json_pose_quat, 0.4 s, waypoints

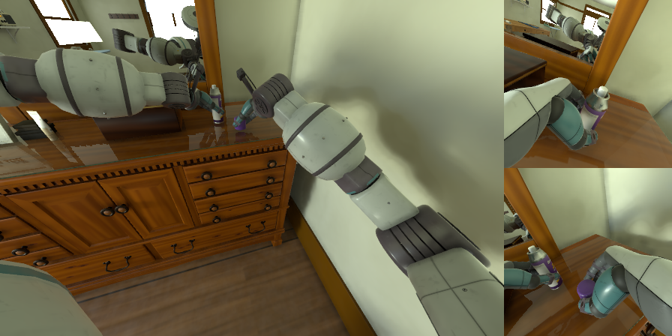R 784 384 982, -1 71 -71, 100 1 0, 39, tips 21 27 153, 29 86 155, 5 86 154. L 815 528 992, 71 -30 -64, -40 -92 -1, 40, tips 22 -27 153, 29 -87 154, 5 -88 154. Camera 249 41 1255, 68 37 -63, 48 -88 0
{"right": {"position": [0.784, 0.384, 0.982], "rotation": [0.274, -0.649, -0.658, -0.267], "gripper": 0.039, "thumb": [0.021, 0.027, 0.153], "index": [0.029, 0.086, 0.155], "middle": [0.005, 0.086, 0.154]}, "left": {"position": [0.815, 0.528, 0.992], "rotation": [0.083, 0.886, -0.188, 0.416], "gripper": 0.040, "thumb": [0.022, -0.027, 0.153], "index": [0.029, -0.087, 0.154], "middle": [0.005, -0.088, 0.154]}}

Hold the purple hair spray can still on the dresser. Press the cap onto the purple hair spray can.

{"right": {"position": [0.790, 0.402, 1.067], "rotation": [0.292, -0.601, -0.701, -0.247], "gripper": 0.024, "thumb": [0.024, 0.057, 0.145], "index": [0.029, 0.066, 0.149], "middle": [0.006, 0.077, 0.151]}, "left": {"position": [0.815, 0.528, 0.991], "gripper": 0.025, "thumb": [0.024, -0.057, 0.145], "index": [0.029, -0.067, 0.149], "middle": [0.006, -0.077, 0.151]}}
